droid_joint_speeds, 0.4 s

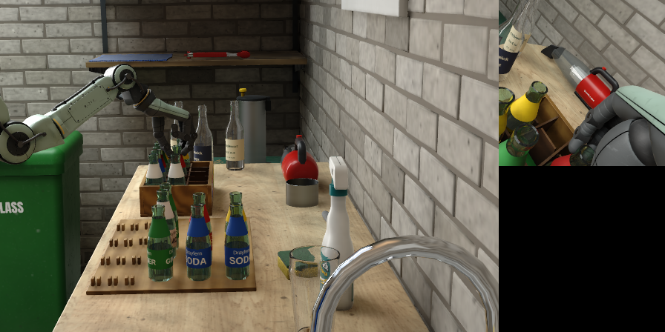R joints 30 25 92 -13 -74 15, 652 -369 1046, 9 -11 -99, 67 -73 14, 16, tips 19 37 148, 31 71 150, 7 73 149, -14 52 68. Torso joints 770. Base. Camera -1303 -1178 1466, 93 29 -22, 29 -96 -1

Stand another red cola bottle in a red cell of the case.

[0.00, 0.00, 0.00, 0.00, 0.00, 0.00, 0.86, -0.002, -0.050, 0.015, 0.004, 0.025, 0.007, 0.001, 0.025, 0.009, 0.000, 0.000, 0.000, 0.000, 0.000, 0.000, 0.000]
